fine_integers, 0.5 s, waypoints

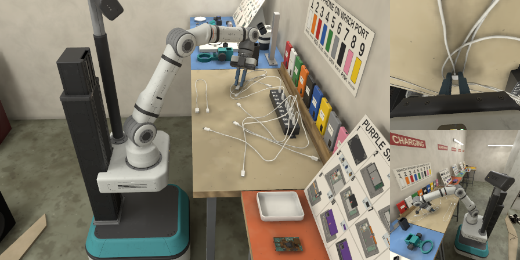R 504 214 22, -22 -51 -83, 92 -40 0, 15. Base. Camera 280 -1175 772, 1 81 -59, 100 -2 -1
50359,21394,2232,22865,14940,-6927,1465,0,0,0

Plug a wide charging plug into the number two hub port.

50297,21368,3354,22863,14935,-6910,0,5,-1,1
